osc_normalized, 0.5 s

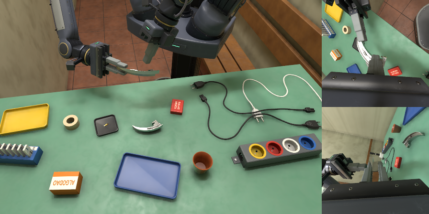R 497 13 948, 0 100 1, 28 1 -96, 14. L 450 80 983, 35 -27 -90, -86 30 -42, 0. Camera 935 382 1436, -57 -29 -77, -48 88 2

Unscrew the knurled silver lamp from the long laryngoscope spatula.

[0.000, 0.000, 0.000, 0.000, 0.000, 0.000, 1.00, 0.055, -0.085, 0.023, -0.169, -0.232, 0.271, 1.00]
